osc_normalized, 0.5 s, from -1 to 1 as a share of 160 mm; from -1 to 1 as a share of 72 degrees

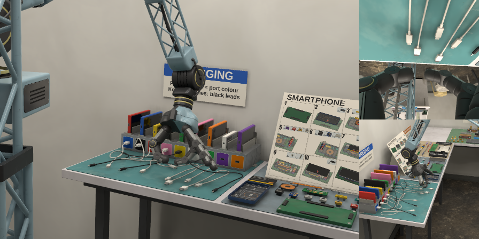R 506 -369 65, -45 10 -89, -28 -96 3, 18, tips 0 -22 158, 30 125 157, 0 20 160, -30 125 157. Camera -938 -542 495, 97 10 -20, 12 -99 5

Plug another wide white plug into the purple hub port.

[-0.007, 0.008, -0.086, -0.030, 0.028, -0.059, 0.76, 0.000, 0.000, 0.000, 0.000, 0.000, 0.000, 0.000, 0.000, 0.000, 0.000, 0.000, 0.000]
